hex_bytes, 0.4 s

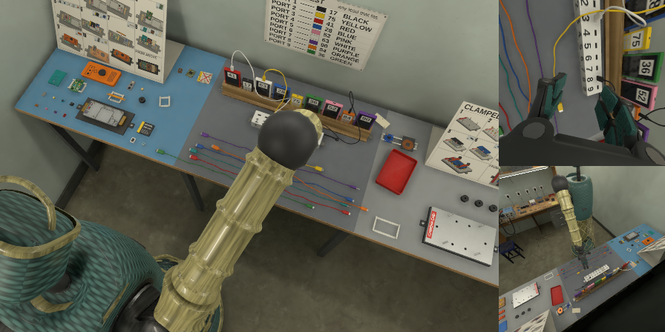R 210 1289 628, 13 91 40, 66 -38 65, 62. Base. Camera 2242, 0 93 38, 100 0 0

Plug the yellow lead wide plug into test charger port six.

57C7BD93CAA773852872E800800800
